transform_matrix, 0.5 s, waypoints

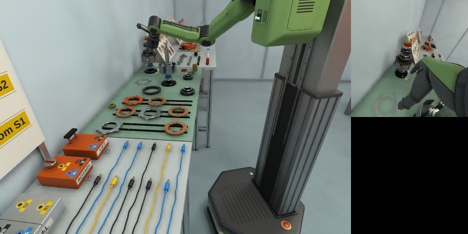R 487 -611 1001, 29 -21 -93, -36 -93 10, 59, tips 15 -3 124, 15 97 125, 6 44 74, -10 40 66. Base. Camera 557 716 1303, -14 -85 -51, -98 18 -4
matrix: 0.886 -0.360 0.292 0.487 -0.307 -0.928 -0.213 -0.611 0.347 0.099 -0.932 1.001; gripper: 0.059; thumb: 0.015 -0.003 0.124; index: 0.015 0.097 0.125; middle: 0.006 0.044 0.074; ring: -0.010 0.040 0.066
base: 0.000 0.000 0.000

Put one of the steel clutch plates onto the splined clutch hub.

matrix: 0.886 -0.360 0.291 0.487 -0.307 -0.927 -0.215 -0.611 0.348 0.101 -0.932 1.000; thumb: 0.015 -0.003 0.125; middle: 0.006 0.044 0.075; ring: -0.010 0.040 0.065
base: 0.000 0.000 0.119
